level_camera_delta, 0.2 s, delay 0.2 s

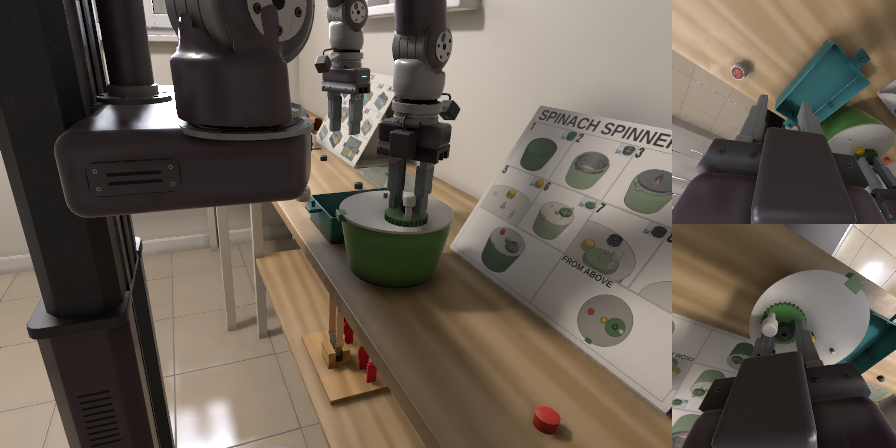R 116 227 627, 0 100 0, -82 0 57, 32. L 23 173 946, 0 100 0, 74 0 -67, 45. Base. Camera 364, 1 39 92, 100 -2 0

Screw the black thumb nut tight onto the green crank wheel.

R500501500500466500501 L500500500500500500500 B500500500
